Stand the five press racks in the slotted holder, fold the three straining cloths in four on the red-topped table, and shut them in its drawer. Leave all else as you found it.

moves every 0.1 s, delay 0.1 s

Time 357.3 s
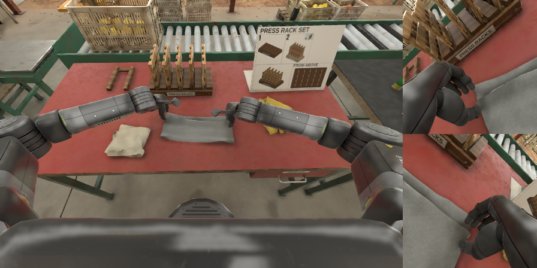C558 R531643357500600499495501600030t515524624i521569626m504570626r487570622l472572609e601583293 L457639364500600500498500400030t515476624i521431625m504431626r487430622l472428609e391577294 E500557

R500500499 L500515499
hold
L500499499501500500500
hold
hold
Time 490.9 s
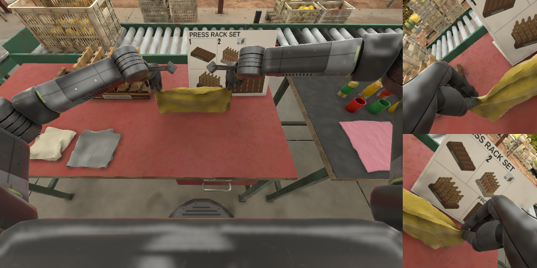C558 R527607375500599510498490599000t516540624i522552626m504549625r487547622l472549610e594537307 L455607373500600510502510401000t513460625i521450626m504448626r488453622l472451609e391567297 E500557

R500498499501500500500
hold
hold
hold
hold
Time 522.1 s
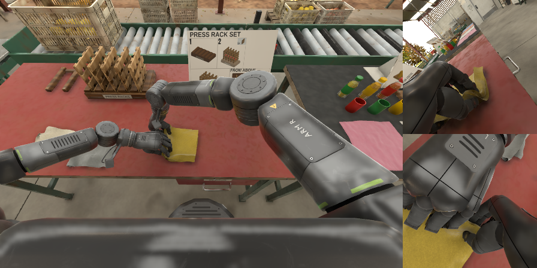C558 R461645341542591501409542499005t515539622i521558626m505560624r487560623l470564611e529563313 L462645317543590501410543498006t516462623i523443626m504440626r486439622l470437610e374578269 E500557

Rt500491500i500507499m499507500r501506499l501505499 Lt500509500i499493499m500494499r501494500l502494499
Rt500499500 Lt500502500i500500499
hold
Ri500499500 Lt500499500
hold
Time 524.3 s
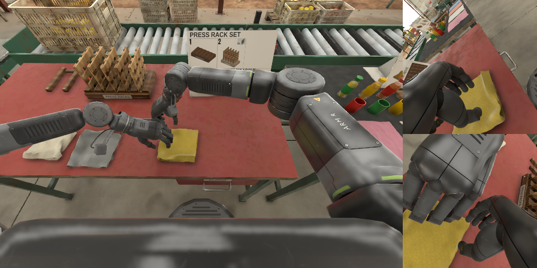C558 R465627342518598501402518501038t515520624i521574625m504574625r488573621l472575609e553564317 L461627317517598501402517495039t515480624i521426625m504426625r487426622l473424609e370563272 E500557

hold
L502499499
L502499499
L502499499
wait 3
B499503495
B497508486
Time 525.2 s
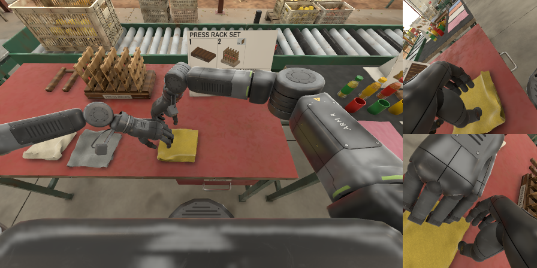C558 R465627342518598501402518501038t515520624i521574625m504574625r488573621l472575609e553564317 L461627317517598501402517495039t515480624i521426625m504426625r487426622l473424609e370563273 E500557

B494514475
L499499498 B492520465
B490525457
B489530449
B488534440
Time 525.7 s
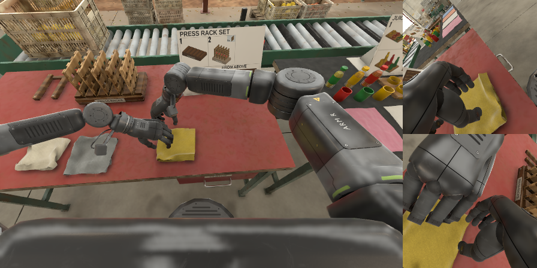C558 R465627342518598501402518501038t515520624i521574625m504574625r488573621l472575609e552563317 L461627317517598501402517495039t515480624i521426625m504426625r487426622l473424609e370563272 E500557

B487538434
B485541429
B485543425
B485544423
B484546421
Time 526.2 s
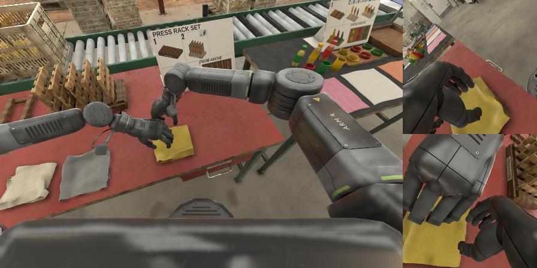C558 R465627342518598501402518501038t515520624i521574625m504574625r488573621l472575609e552564317 L461627317517598501402517495039t515480624i521426625m504426625r487426622l473424609e370563273 E500557

B484546419
B485545422
B485544424
B485542428
B486539432
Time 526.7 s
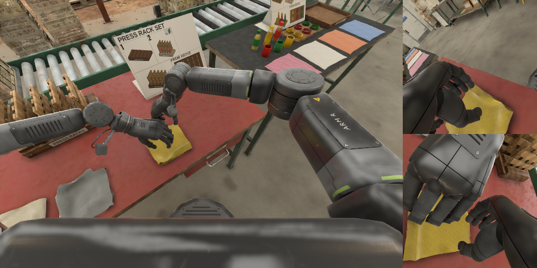C558 R465627342518598501402518501038t515520624i521574625m504574625r488573621l472575609e553564317 L461627317517598501402517495039t515480624i521426625m504426625r487426622l473424609e371563273 E500557

B487535438
B489530447
B491526455
B492521463
B494515472
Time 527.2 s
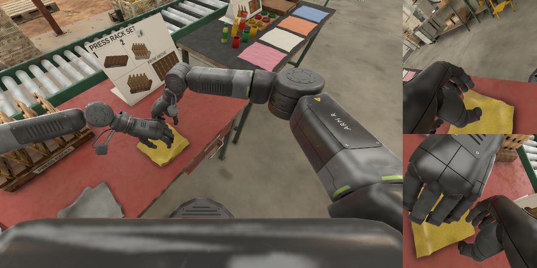C558 R466627342518598501402518501038t515520624i521574625m504574625r488573621l472575609e553564317 L461627317517598501402517495039t515480624i521426625m504426625r487426622l473424609e371563273 E500557

B496510482
B498504493
hold
hold
hold
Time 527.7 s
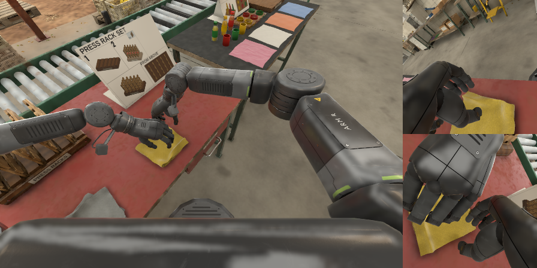C558 R466627342518598501402518501038t515520624i521574625m504574625r488573621l472575609e553564317 L461627317517598501402517495039t515480624i521426625m504426625r487426622l473424609e371563273 E500557

hold
hold
R501498499 L501498499
hold
Re501503502 L502498499e499504499
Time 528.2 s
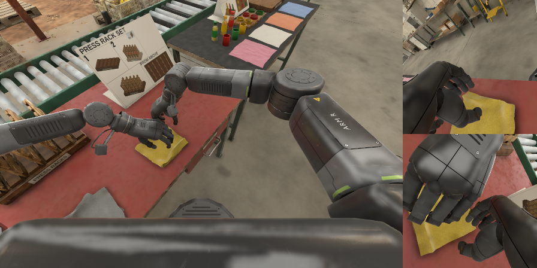C558 R465627342518598501402518501038t515520624i521574625m504574625r488573621l472575609e553563317 L461627317518598501402518495039t515480624i521426625m504426625r487426622l473424609e371563273 E500557

R501498499e501506503 Le498507499
Re501507504 Le497510498
Re501507504 Le497511498
Re502509505 Le497512499
Re502510506 Le497514499
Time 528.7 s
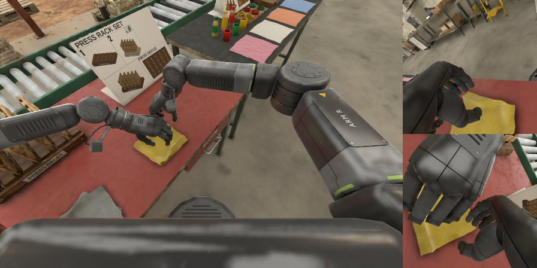C559 R465621341518598501402518501038t515520624i521574625m504574625r488573621l472575609e553560317 L461621316517598501402517495039t515480624i521426625m504426625r487426622l473424609e370561271 E500557

Re502510506 L501498499e496515499
Re502511506 Le497515499
Re501511506 Le497515500
Re501511506 Le497515501
Re501510506 L501499499e497514501
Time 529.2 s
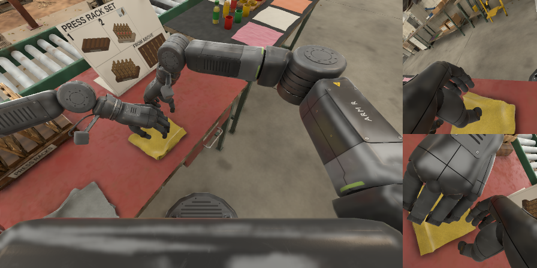C560 R465609337518598501402518501038t515520624i521574625m504574625r488573621l472575609e555554316 L461609312517598501402517495039t515480624i521426625m504426625r487426622l473424609e368557267 E500557

Re500508505 Le498512501
R501500499e500507504 Le498511501
Re500506503 L501500499
hold
hold
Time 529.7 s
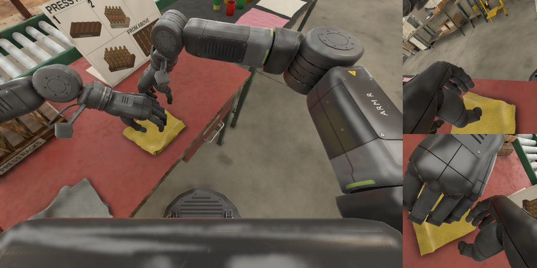C562 R465600333518598501402518501038t515520624i521574625m504574625r488573621l472575609e556549315 L461600308517598501402517495039t515480624i521426625m504426625r487426622l473424609e367554264 E500557

hold
hold
hold
hold
R506499505500502503500t500503500i500497500m500498500r500497500l500497500
R513499511501505506500t500504500i500498500m500500501
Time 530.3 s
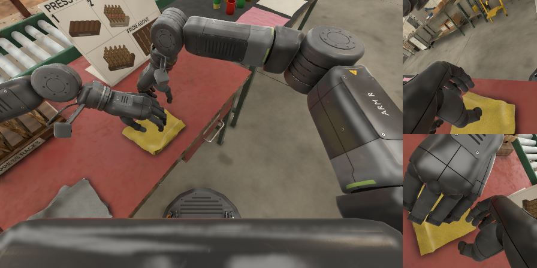C562 R465600333518598501402518501038t515520624i521574625m504574625r488573621l472575609e556549315 L461600308517598501402517495039t515480624i521426625m504426625r487426622l473424609e367554264 E500557

R523499517502509509500t501515497i500493499m500497500r500498500
R530500518502511511500t500500501i501500500m500500501
R535501516502512513500t501509498i500494499m500496499
R536501512502513514500t499494501i500502501m500498500 L501499499
R534500507502513513500
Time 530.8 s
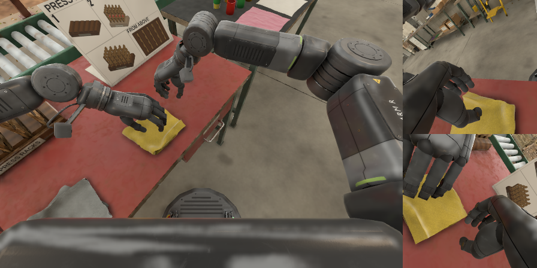C562 R476600341502600502401502517028t515528624i521569625m504572625r488571621l472573609e573554312 L461600308517598501402517495039t515480624i521426625m504426625r487426622l473424609e367554264 E500557

R533501502502512513500e546511481
R534503496503512512500t500497501i500501500
R537506490504512512500
R541508483504511511500
R546512478505511510500
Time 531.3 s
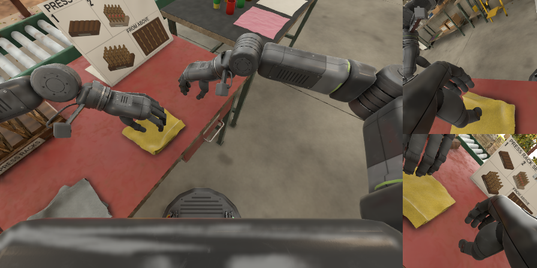C562 R492601341481598509410479537032t515524624i521570625m504570625r488571621l472573609e597561301 L461600308518598501402518495039t515480624i521426625m504426625r487426622l473424609e367554263 E500557

R547516475505511510500
R545520474505511510500
R540523475506509511500
R534525477507507512500
R526527481507504512500
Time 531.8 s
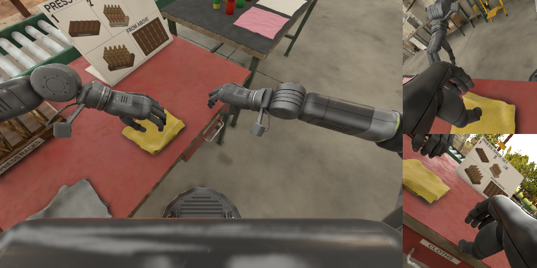C562 R514610330465591523424458550032t515524625i521570625m504570625r488571621l472573609e620571275 L461600308517598501402517495039t515480624i521426625m504426625r487426622l473424609e366554264 E500557

R520529484507502510500
R516530487507501509500
R512532489508501510500
R510536491508501511500
R506539495509501512500e483543465
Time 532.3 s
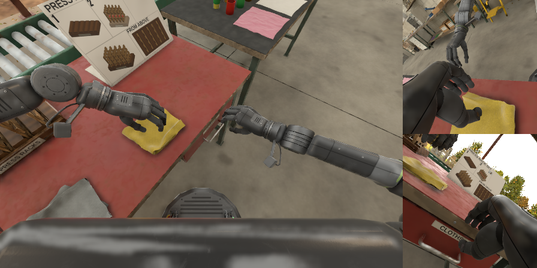C562 R524624323450579536436438546032t515524625i521570625m504570625r488571621l472573609e625583252 L461600308517598501402517495039t515480624i521426625m504426625r487426622l473424609e366554264 E500557

R501542499510500514500e474546472
R497540501509500513500e471542482
R495532502507500510500
R495520503505500506500
R497509502502500503500
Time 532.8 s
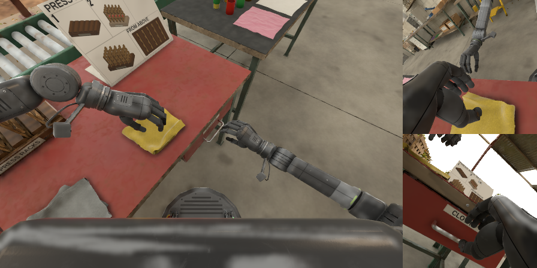C562 R524642323435560547452420536032t515524625i521570625m504570625r488571621l472573609e614603240 L461600308517598501402517495039t515480624i521426625m504426625r487426622l473424609e366554264 E500557

hold
R500499500
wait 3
R500500501
hold
hold
